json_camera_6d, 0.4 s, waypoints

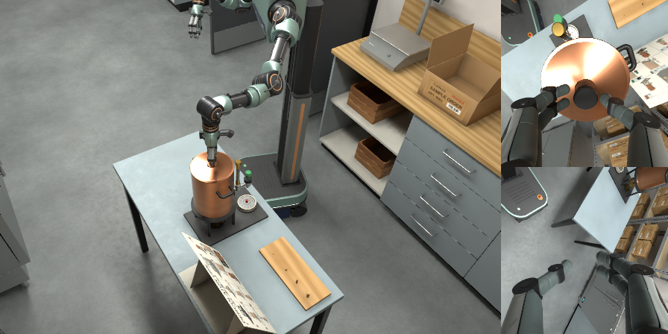R -285 -682 2219, -12 97 20, -25 17 -95, 35, tips 0 -27 145, 12 25 147, -12 25 147. L -147 -38 1636, -4 68 73, 4 73 -68, 43, tips 0 31 145, 12 -29 147, -12 -30 147. Base. Camera 2363, 3 -69 -73
{"right": {"position": [-0.285, -0.682, 2.219], "rotation": [0.960, 0.167, -0.224, -0.252, 0.169, -0.953], "gripper": 0.035, "thumb": [0.000, -0.027, 0.145], "index": [0.012, 0.025, 0.147], "middle": [-0.012, 0.025, 0.147]}, "left": {"position": [-0.147, -0.038, 1.636], "rotation": [0.998, -0.007, 0.056, 0.043, 0.731, -0.681], "gripper": 0.043, "thumb": [0.000, 0.031, 0.145], "index": [0.012, -0.029, 0.147], "middle": [-0.012, -0.030, 0.147]}, "base": [0.000, 0.000, 0.000]}

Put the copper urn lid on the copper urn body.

{"right": {"position": [-0.285, -0.682, 2.219], "rotation": [0.960, 0.167, -0.224, -0.252, 0.168, -0.953], "gripper": 0.035, "thumb": [0.000, -0.027, 0.145], "index": [0.012, 0.026, 0.146], "middle": [-0.012, 0.026, 0.146]}, "left": {"position": [-0.145, -0.068, 1.603], "rotation": [0.998, -0.007, 0.056, 0.044, 0.730, -0.682], "gripper": 0.043, "thumb": [0.000, 0.032, 0.145], "index": [0.012, -0.030, 0.147], "middle": [-0.012, -0.030, 0.147]}, "base": [0.000, 0.000, 0.000]}
